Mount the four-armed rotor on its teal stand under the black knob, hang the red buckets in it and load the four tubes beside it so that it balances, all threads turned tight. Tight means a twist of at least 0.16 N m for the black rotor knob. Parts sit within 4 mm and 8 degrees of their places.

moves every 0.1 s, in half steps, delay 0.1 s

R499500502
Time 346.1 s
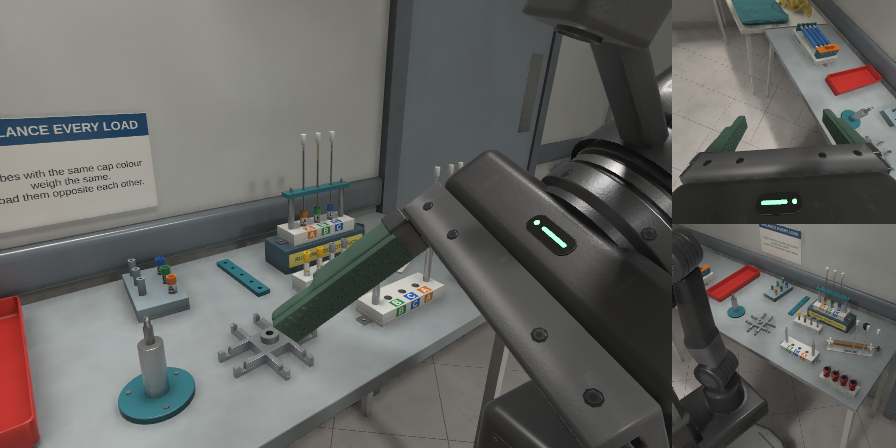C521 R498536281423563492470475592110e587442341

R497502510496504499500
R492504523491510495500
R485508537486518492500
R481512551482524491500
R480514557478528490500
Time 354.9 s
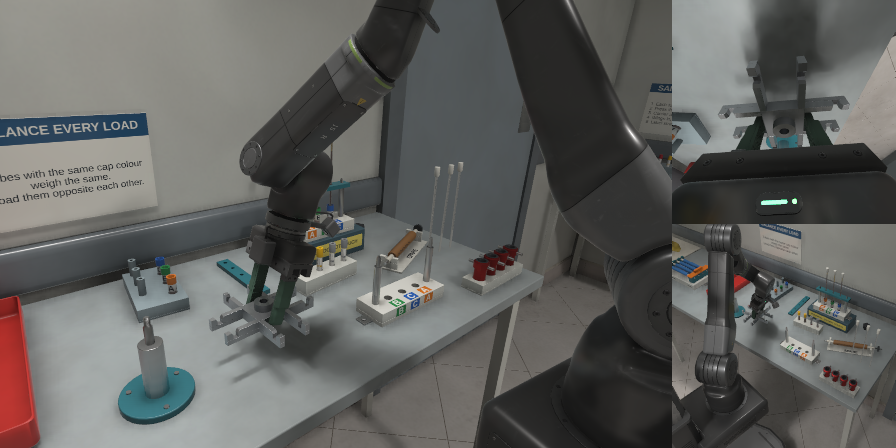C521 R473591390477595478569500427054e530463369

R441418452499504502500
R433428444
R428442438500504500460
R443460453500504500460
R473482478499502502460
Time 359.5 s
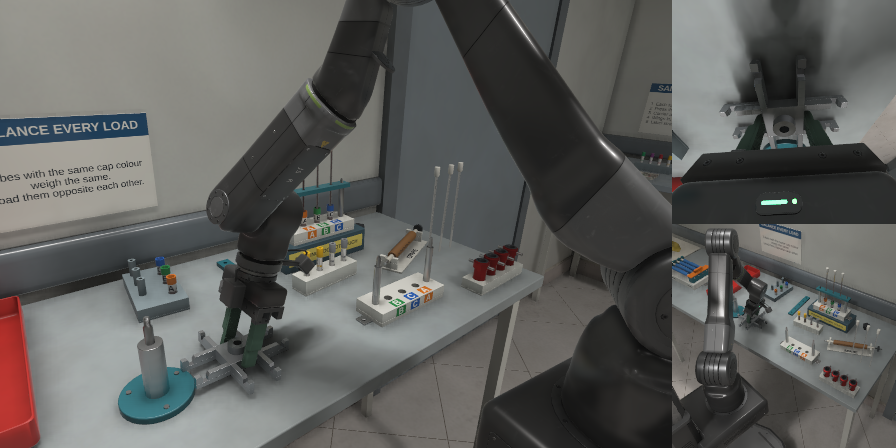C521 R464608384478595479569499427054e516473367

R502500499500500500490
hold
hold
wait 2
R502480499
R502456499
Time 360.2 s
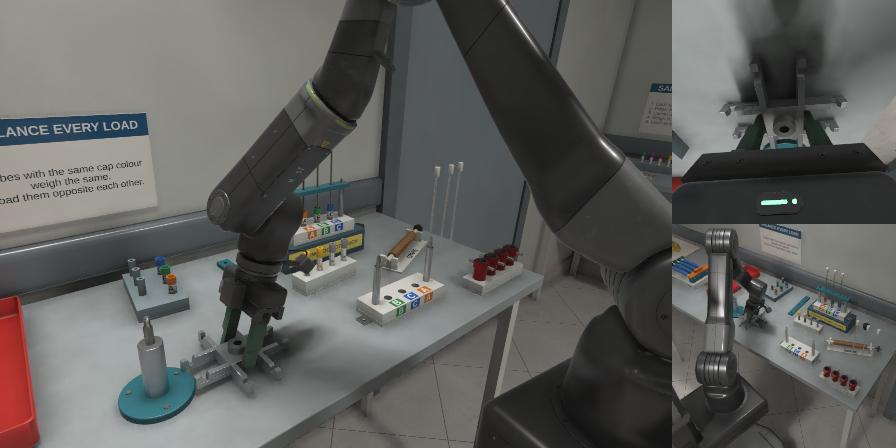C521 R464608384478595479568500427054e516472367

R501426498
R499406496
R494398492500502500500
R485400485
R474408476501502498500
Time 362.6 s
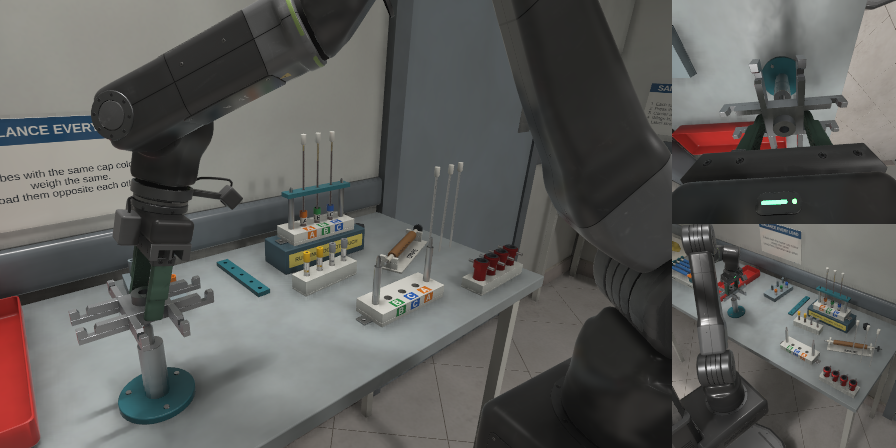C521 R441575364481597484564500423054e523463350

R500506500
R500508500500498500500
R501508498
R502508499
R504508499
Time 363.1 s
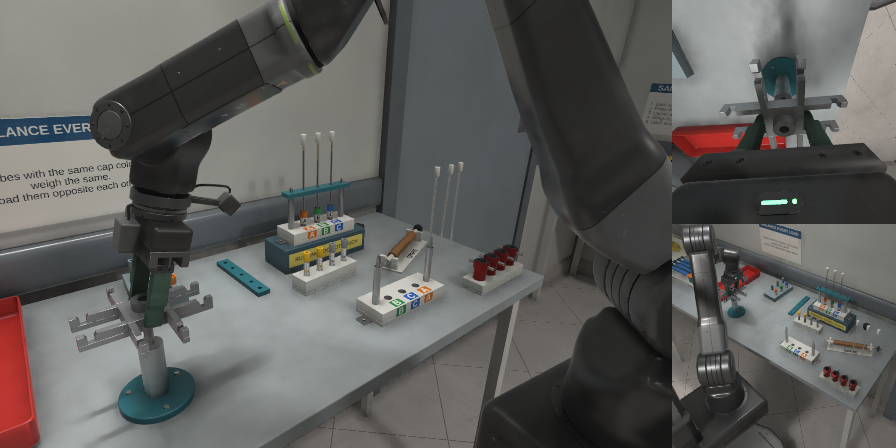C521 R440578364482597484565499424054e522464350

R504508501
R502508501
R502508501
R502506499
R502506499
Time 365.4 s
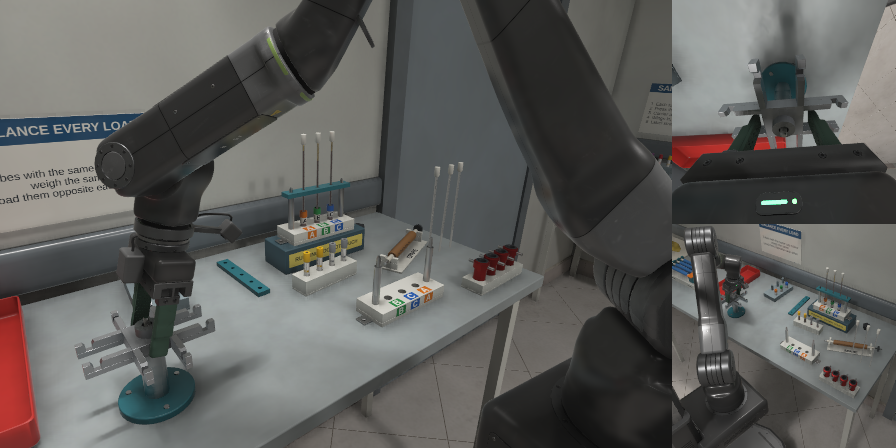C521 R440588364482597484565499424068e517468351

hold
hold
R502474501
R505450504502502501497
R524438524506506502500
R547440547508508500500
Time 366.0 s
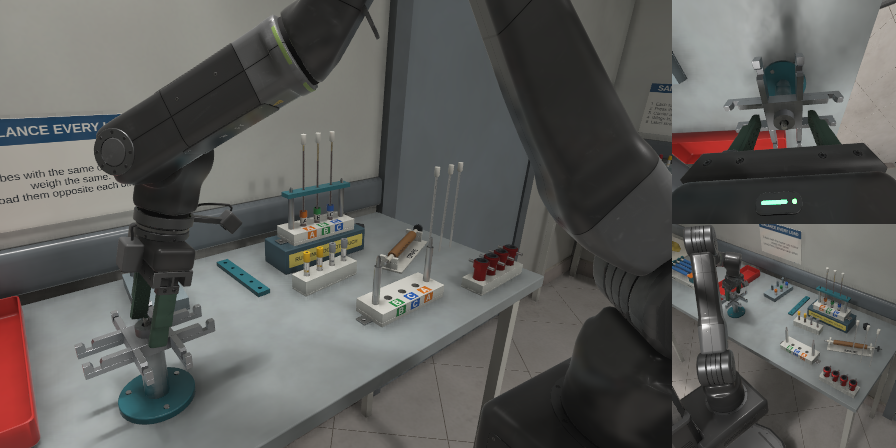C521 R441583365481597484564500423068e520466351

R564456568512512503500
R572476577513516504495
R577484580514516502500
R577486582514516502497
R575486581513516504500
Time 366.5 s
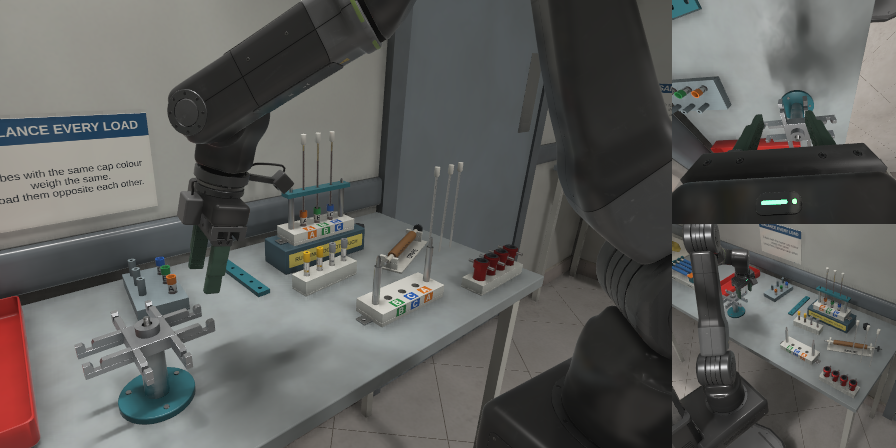C521 R457573382478598497555510417060e535456354

R574484583513516504500
R572484585513516504500
R569486586512516503496
R569486588510516501500
R566484589508516500500
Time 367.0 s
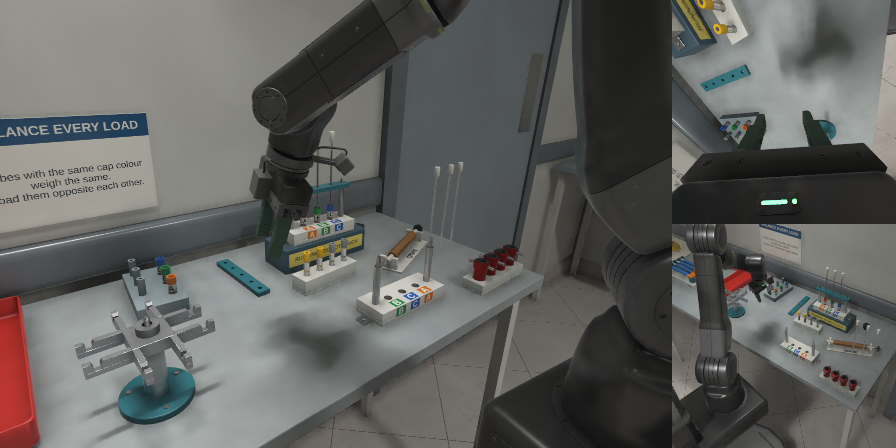C521 R476569405475596511541521411053e547451359

R562484590508516502500
R561484594506516500500
R558484596504516499500
R556484595504516499500
R552484596504516499500
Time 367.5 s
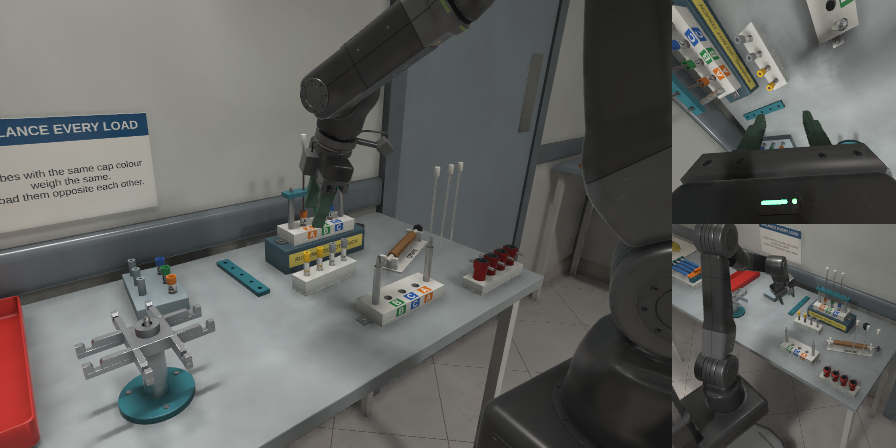C521 R492565430477595520528526408053e554450366

R549486597502516501500
R545486598499516502500
R542484599499514504500
R541484599497514503500
R536486600496514505500
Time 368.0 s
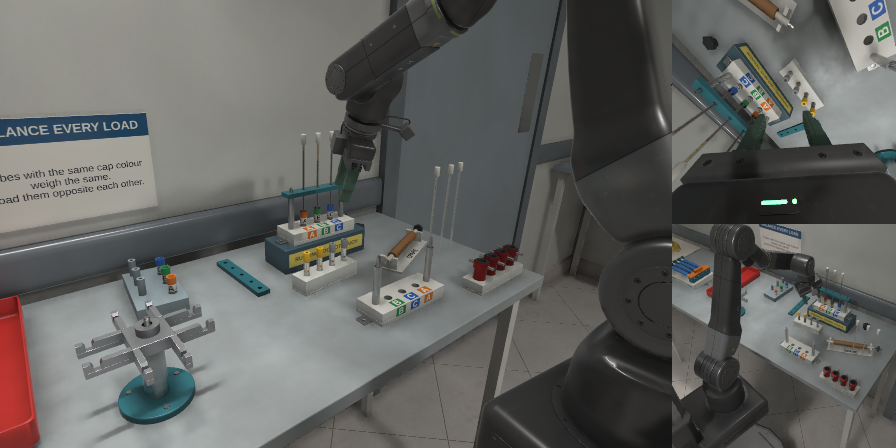C521 R505561457479595524514527405053e556452377

R532486600494514507500
R530484600491514508500
R526484599489512509500
R524486600488512511500
R522492600486512513500
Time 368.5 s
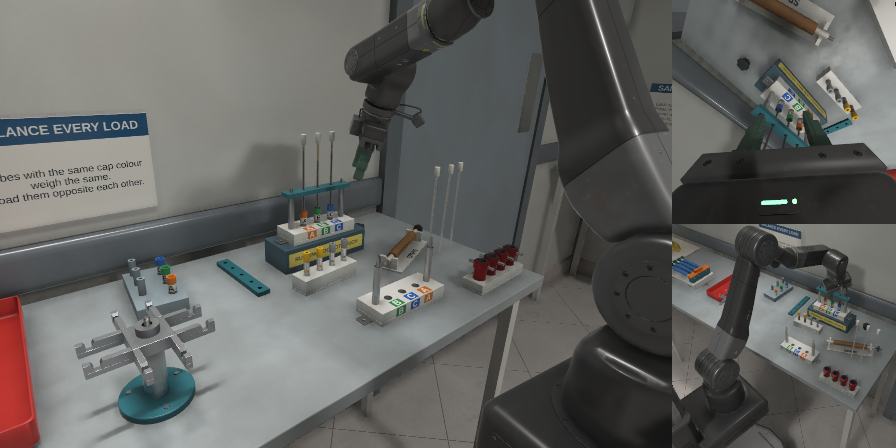C521 R514557487474595518499519402053e557463399

R518502597486510513500
R516520590487510511500
R514538581489510509500
R512554566491508508500
R509566550492506506500
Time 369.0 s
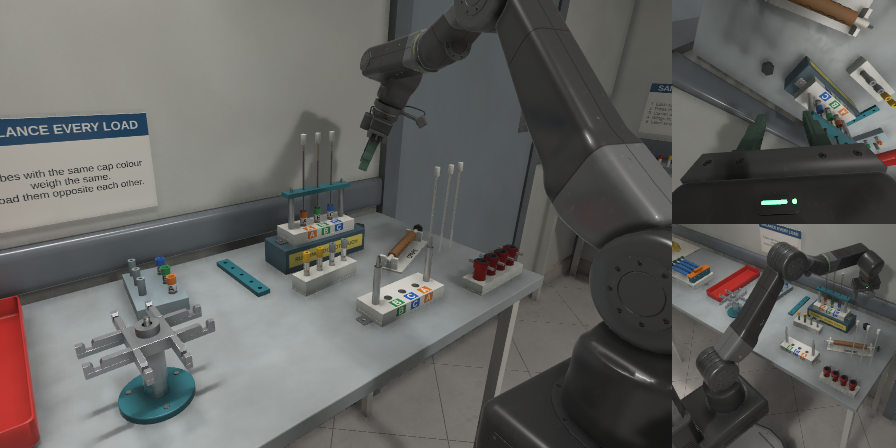C521 R518561510467594510489506401053e557478417

R507574535495504505500
R504578524497502503500
R504576516499502502500
R502574509499502502500
R499566504
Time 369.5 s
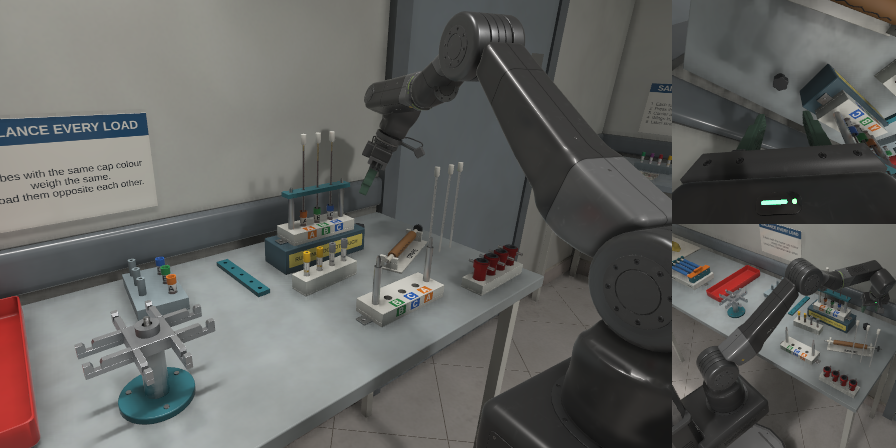C521 R519583520463593506485500401053e556496431

R500554500
R501538498
R501524498
hold
hold
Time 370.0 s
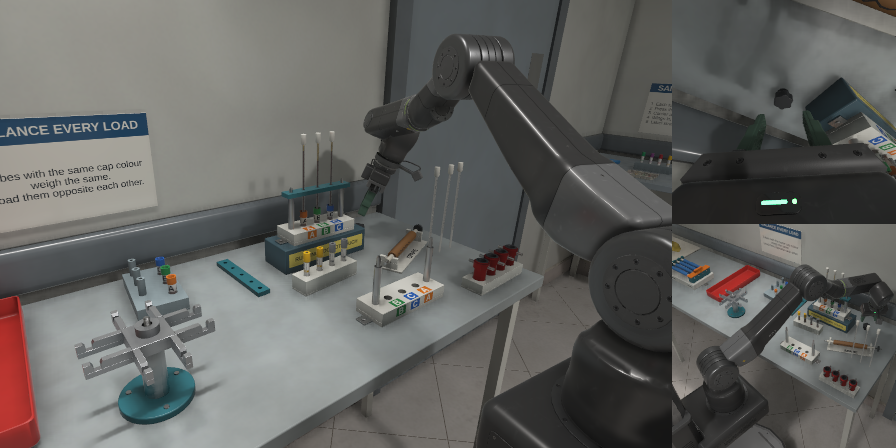C521 R519595520463593506485500401053e555500433

hold
hold
hold
R499498498
hold
hold
R499498498
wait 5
R499506498500506500500
R496514499500514500500
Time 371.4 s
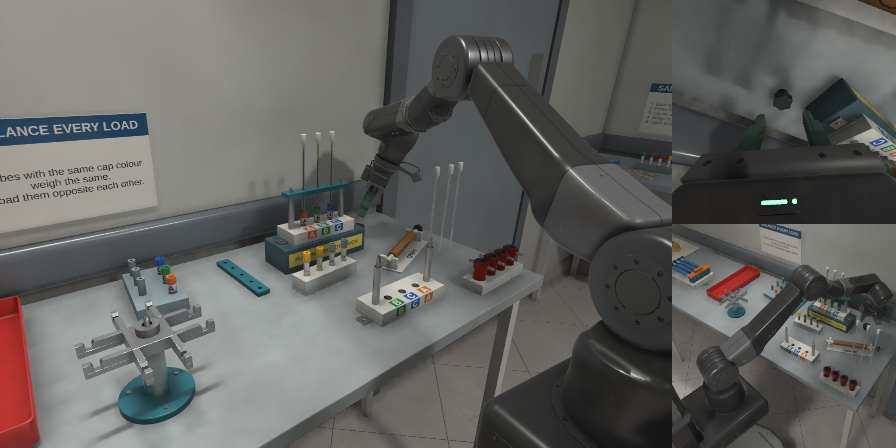C521 R519595520463593506485500401053e555500433

R492520500500522500500
R491524502500526500500
R491530502499526502500
R493530502499522502500
R496534501500516500500
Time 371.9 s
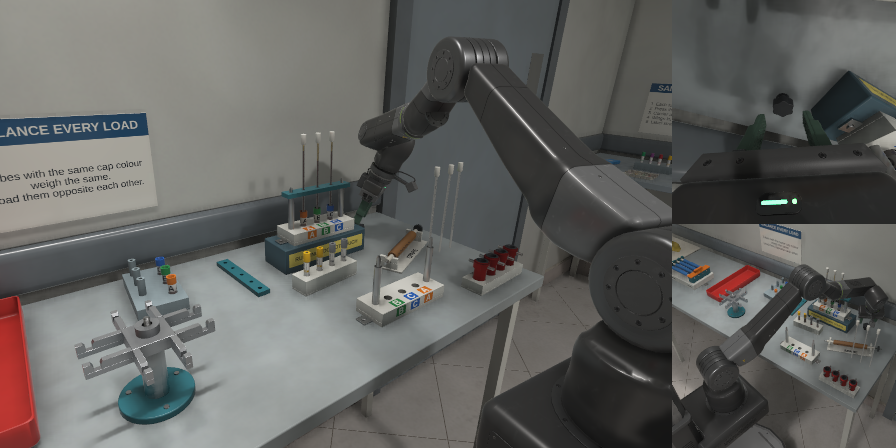C521 R517602521465593512466500406053e553501433

R496536499502510501500
R498530499
R500518500
R501506498
hold
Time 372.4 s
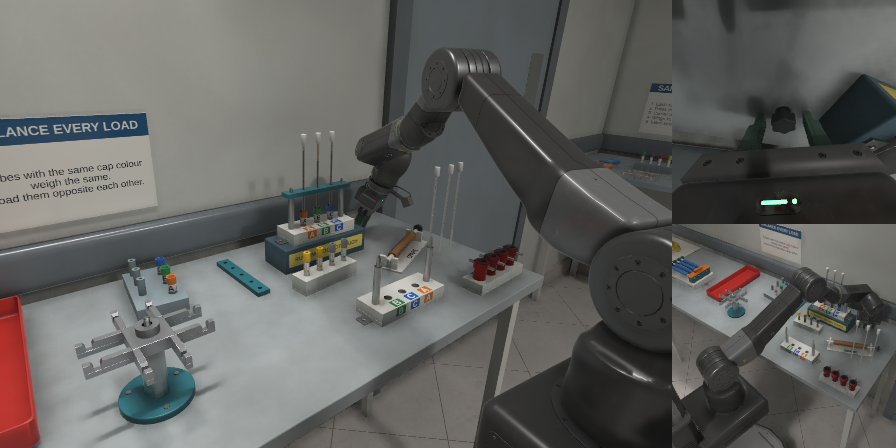C521 R516610522465592516459500409053e551505434

hold
R501498498500500500460
R501498498500500500460
R501498498500500500460
R501498498500500500460
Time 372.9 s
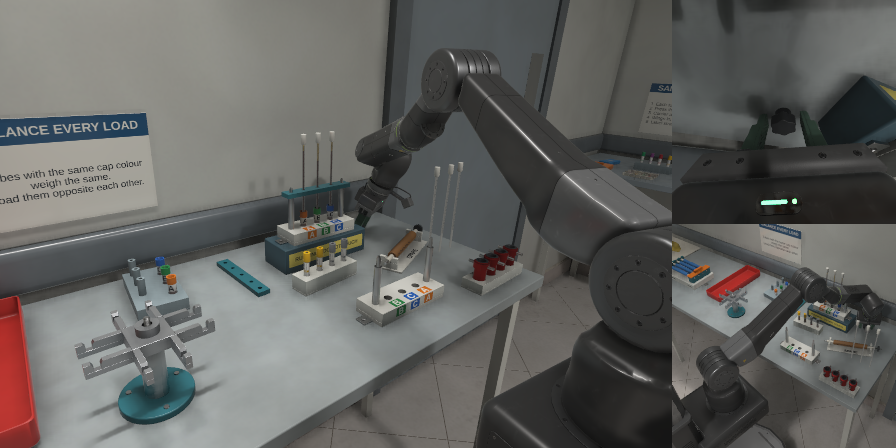C521 R516610521465592516459500409032e551505435

R501498498500500500490
R501498498500500500490
R500498500500500500490
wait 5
R499474496
R499446496
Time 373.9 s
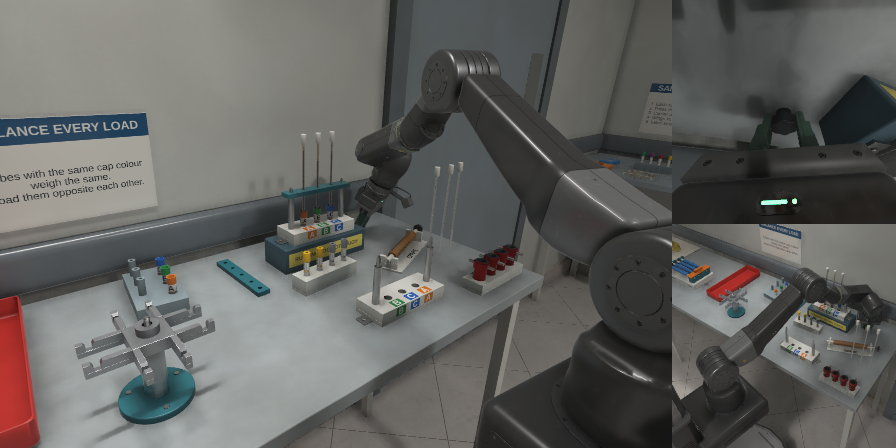C521 R516610522465592515459500409031e551506435

R499416496
R500402494
R499392489
R498390485501500498500
R498392479
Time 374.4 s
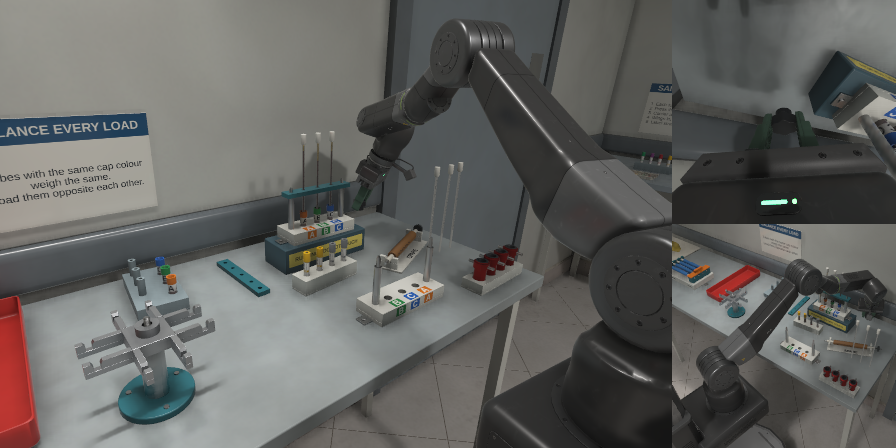C521 R516586520465593516458500409031e554490427

R497394472503498497500
R495400459503498497500
R492406446504498495500
R489422430506498493500
R487440415506498493500
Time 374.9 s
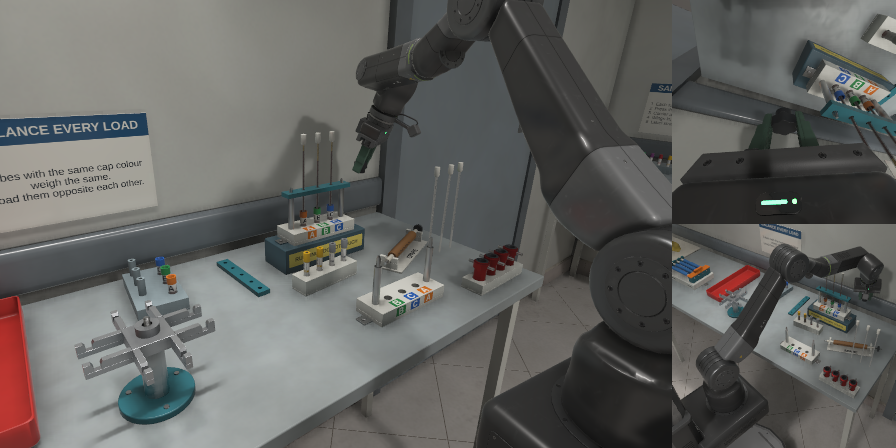C521 R515559510469593518460504409031e556472411

R486468402507498491500
R486490396507496490500
R483506393505496491500
R481512393504496493500
R478516394504496493500
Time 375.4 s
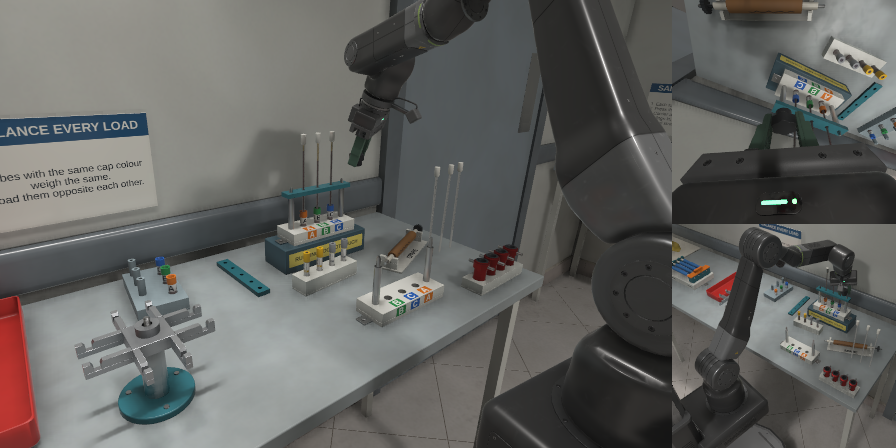C521 R511554486475594523463512408031e556460394

R474514395504496495500
R469514396501496496500
R467516397501496496500
R464516398499496498500
R462514398498494499500
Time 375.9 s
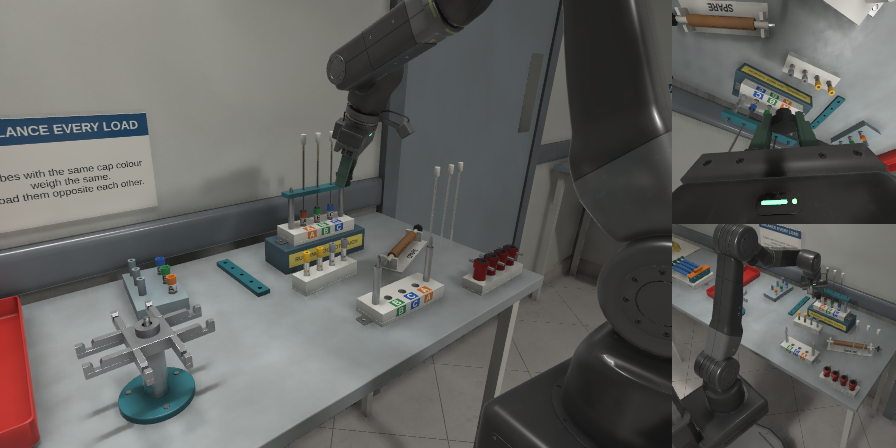C521 R503559458479594525467517407031e556452377

R460514399496494501500
R456514400495494503500
R451516401495494505500
R449514402495494505500
R446514406495494505500
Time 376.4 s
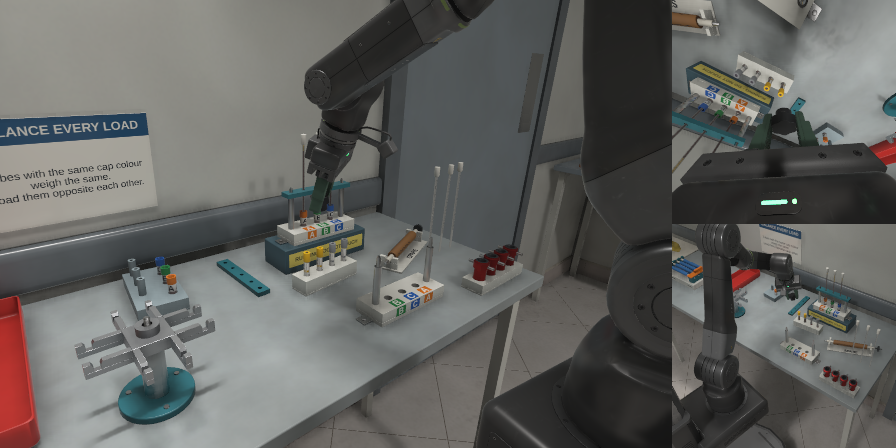C521 R490563428476595521472514405031e554449364

R441514408495492505500
R438514410495492505500
R438514410495494505500
R436514411495494505500
R433514412494494507500
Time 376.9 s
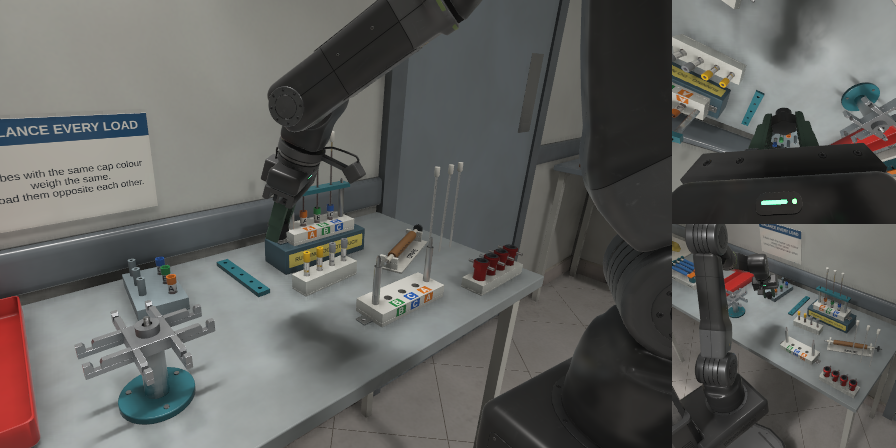C521 R474568404472595516477509403031e547451356

R432516416494494507500
R432514416494494507500
R430514418495494505500
R431512420496494505500
R436512426496494505500
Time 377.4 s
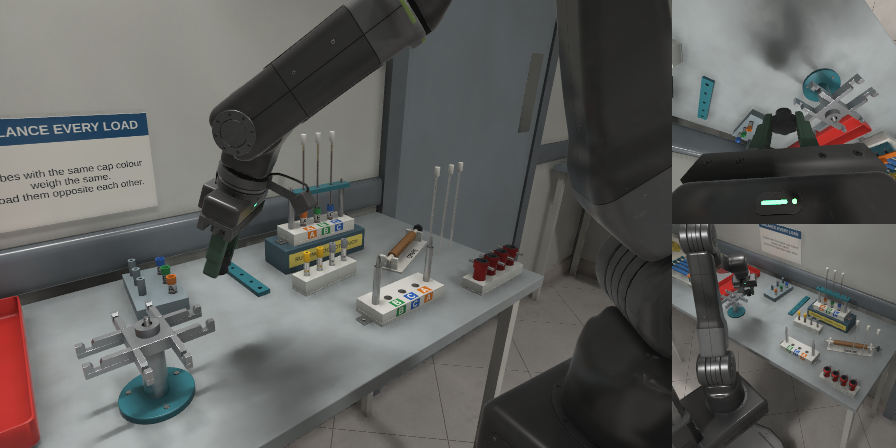C521 R456572383468594510481504402031e539454351

R442510434496494507500
R451508447496496505500
R462506458497496503500
R475502470
R485500481
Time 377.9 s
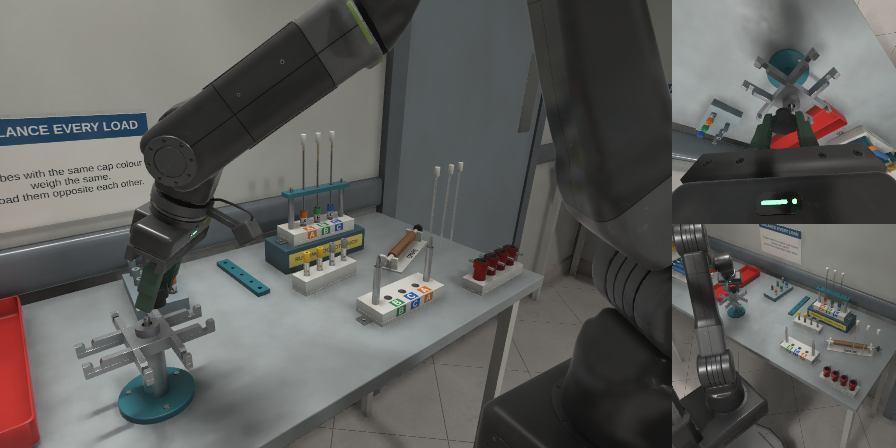C521 R441575366464593506486501401031e529459344

R492498491499500502500
R501500498
hold
hold
R502498501
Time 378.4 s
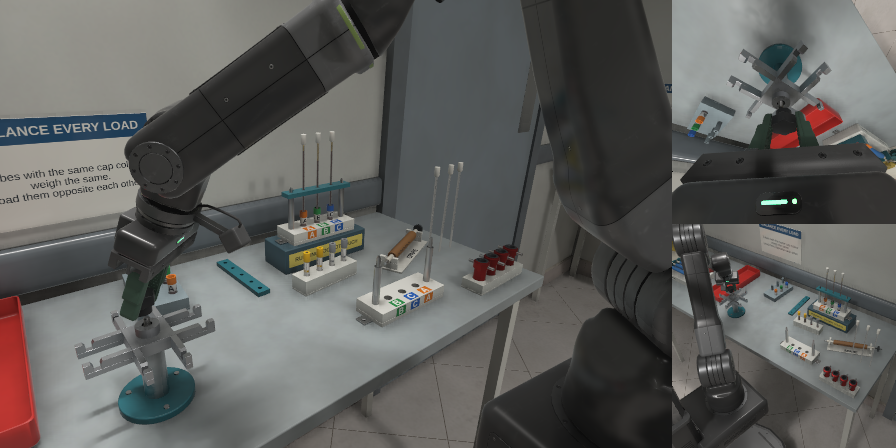C521 R439575364463593506486500401031e528459344

hold
R503498503
hold
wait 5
R502502501
R504506501
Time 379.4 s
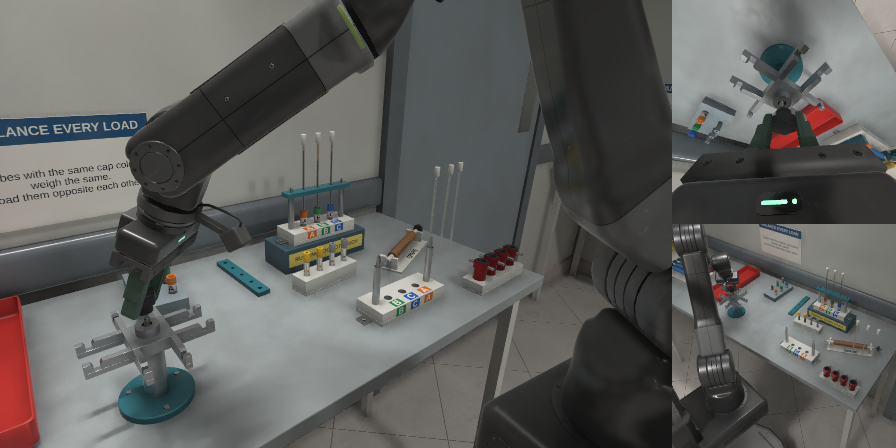C521 R439575364463593506486500401031e528459344

R504510501
R504510501
R504510501
R502508501
R502508501
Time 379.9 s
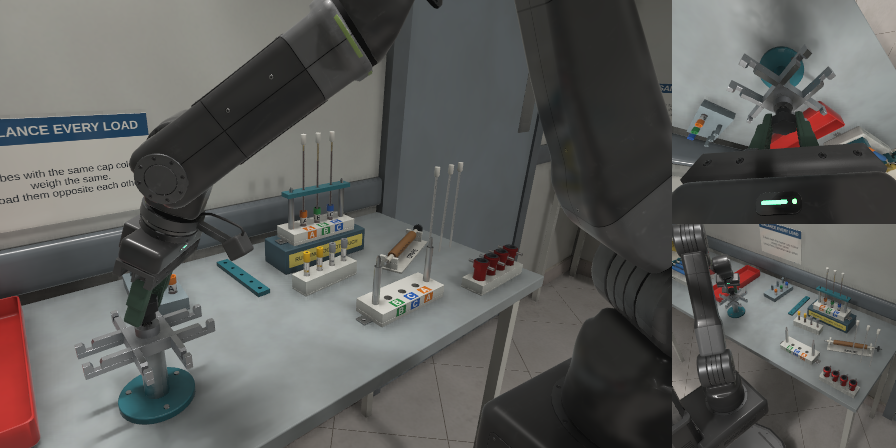C521 R439578365463593506486500401031e527460344

R502512501
R502508499
R502498499
hold
hold
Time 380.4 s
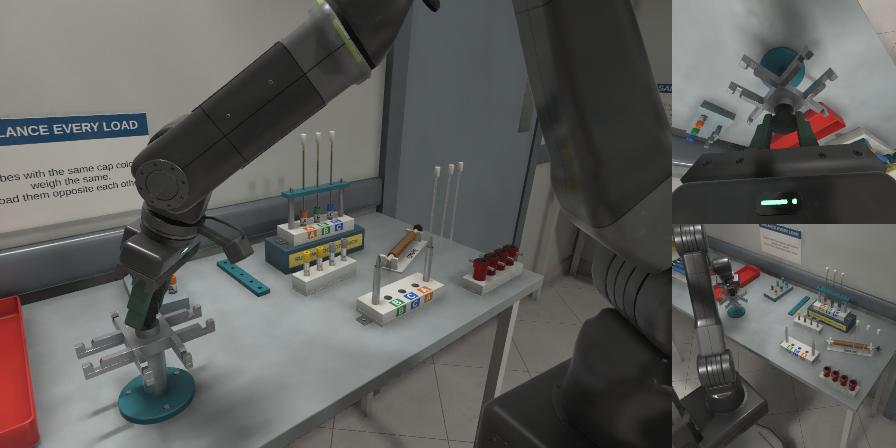C521 R439579365463593506486501401031e526461344

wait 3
R502498499500508500500
R502498499498520499500
R502498499498528499500
R502498499499534502500
R502498499498538501500
